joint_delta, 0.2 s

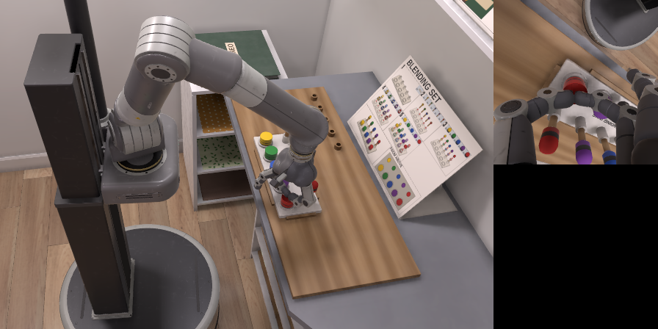R joints 71 25 61 122 -42 59 -137, 463 -119 64, -3 4 -100, -62 79 5, 0, tips 0 -14 155, 30 87 179, 0 7 158, -30 86 180. Torso joints 695. Base. Camera 179 -943 1098, 13 67 -73, 99 -12 7

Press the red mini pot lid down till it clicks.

R484513484503487487517500t500506498i500520491m500489494r500521491 B500500500
